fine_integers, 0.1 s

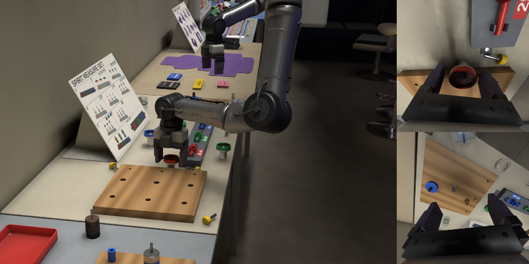R 297 -379 187, 0 0 -100, -58 81 0, 94. L 344 238 46, 0 0 -100, -97 22 0, 71. Base. Camera 57 1659 701, 13 -92 -36, -99 -15 2
29671,-37919,18740,9568,-29907,27,9400,34375,23797,4647,19570,-24562,-10,7076,0,0,0

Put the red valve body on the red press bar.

29671,-37901,18737,9567,-29907,26,9400,34375,23806,4651,19580,-24560,-11,3076,-1,8,-1
